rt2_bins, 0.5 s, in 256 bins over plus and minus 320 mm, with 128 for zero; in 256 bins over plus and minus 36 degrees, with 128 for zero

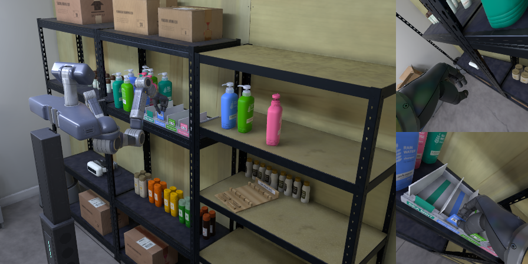R 586 51 398, 7 2 -100, 100 6 8, 0, tips 15 39 124, 23 53 125, 6 53 125, -10 43 56, -22 42 51. L 423 551 251, 3 5 -100, -44 -90 -6, 12, tips 15 -33 124, 24 -60 125, 6 -60 125, -10 -40 66, -21 -39 60. Base. Camera -732 -1724 1139, 63 69 -37, 74 -67 0

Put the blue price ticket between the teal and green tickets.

0 128 129 124 127 127 126 254 128 128 128 128 128 128 128 128 128 128 128 128 128 128 128 128 128 128 128 128 128 222 128 128 128 128 128 128 128 128 128 128 128 128 128 128 128 128 128 128
